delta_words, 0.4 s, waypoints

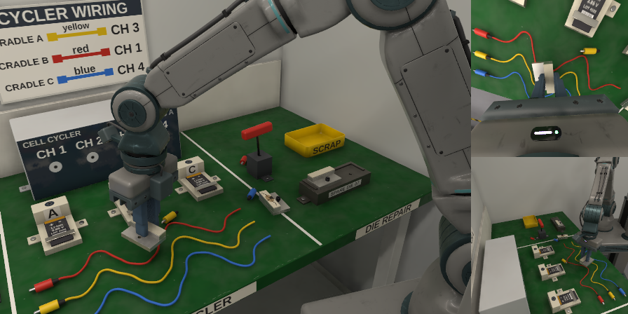R -159 418 534, -9 100 2, 52 3 85, 16. Camera 489, -1 47 88, 100 2 0

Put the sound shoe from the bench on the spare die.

R right 116 up 40 away 74 tipaway 11 ccw 18 tipleft 9 close 16
